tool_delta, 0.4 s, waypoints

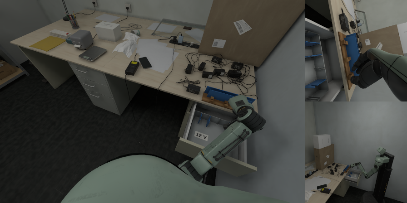R 493 611 419, 59 78 20, -11 -17 98, 16, tips 19 38 148, 31 73 150, 8 74 150, -13 48 80. Base. Head -18 52. Camera 858, 0 79 62, 100 0 0

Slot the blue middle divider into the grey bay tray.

R487524484514496527501t500500500r500500499 B500500500
